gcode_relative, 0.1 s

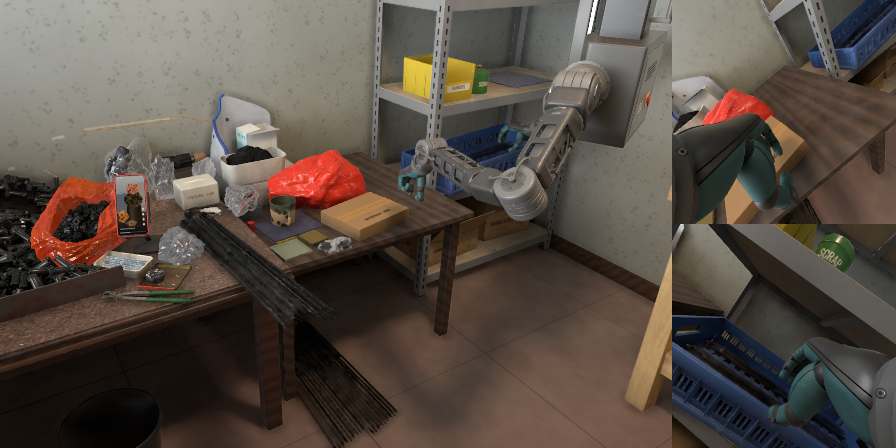R 422 -472 651, 45 -13 -89, 86 -22 46, 42, tips 15 18 124, 21 75 126, 4 75 125, -13 76 122. L 450 284 675, 0 0 -100, -86 50 0, 16, tips 17 -25 106, 17 -68 108, 6 -44 74, -10 -41 66. Base. Camera -284 1743 1410, 51 -73 -46, -81 -58 1

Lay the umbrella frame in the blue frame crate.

T1 G91 G1 X-6.6 Y2.0 Z0.8 A0.1 B0.5 C0.3 S42.3
T2 G91 G1 X0.0 Y0.0 Z0.0 A0.0 B0.0 C0.0 S16.1
